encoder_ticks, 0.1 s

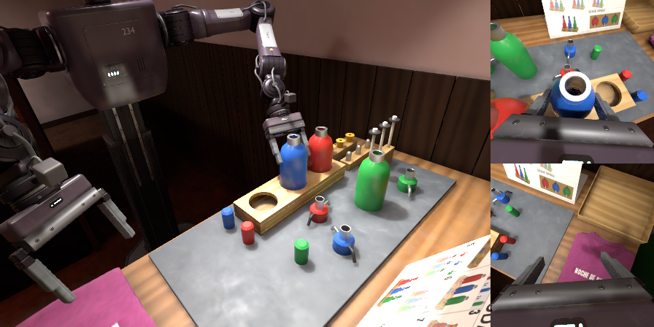R joints 114 49 -123 84 -50 13 -79, 646 -278 254, 39 22 -89, 48 -88 0, 110. L joints 96 74 -121 113 -22 -17 -84, 552 264 156, 63 -25 -73, -37 -93 0, 79. Torso joints 786. Base. Camera 1024 -270 585, -68 51 -53, 64 76 -8
3348,2610,645,3007,1484,2200,1147,110,3135,2886,668,3335,1800,1855,1088,79,786,0,0,2048

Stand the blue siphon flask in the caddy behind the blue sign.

3349,2611,645,3008,1485,2200,1146,110,3110,2874,662,3321,1832,1851,1076,70,786,0,0,2048
